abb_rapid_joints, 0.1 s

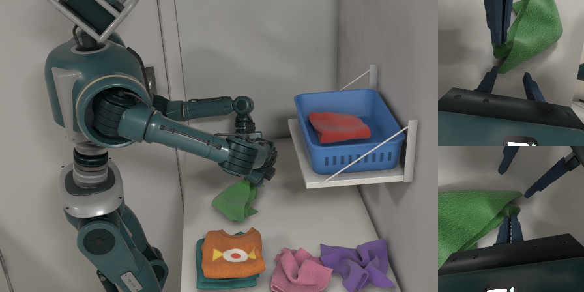R joints 66 22 -103 79 86 -35 -74, 474 11 808, 9 52 -85, 78 49 38, 4. L joints 30 15 -31 77 53 -93 -79, 458 91 816, -14 -42 -90, -96 29 1, 54. Torso joints 466. Base. Camera -25 -1564 1845, 20 85 -48, 96 -27 -8
T_ROB_R: MoveAbsJ [65.8,22.3,-102.7,78.6,86.4,-35.5,-74.2], vmax, fine, tool0;
T_ROB_R: g_MoveTo 4.1;
T_ROB_L: MoveAbsJ [29.5,15.3,-31.4,77.4,53.2,-92.5,-78.9], vmax, fine, tool0;
T_ROB_L: g_MoveTo 54.2;
Set_torso [466.1];
Set_base [0.0,0.0,0.0];

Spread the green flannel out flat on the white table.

T_ROB_R: MoveAbsJ [65.8,22.4,-102.7,78.6,86.3,-35.4,-74.1], vmax, fine, tool0;
T_ROB_R: g_MoveTo 3.7;
T_ROB_L: MoveAbsJ [30.0,14.8,-31.5,75.6,53.2,-91.7,-79.8], vmax, fine, tool0;
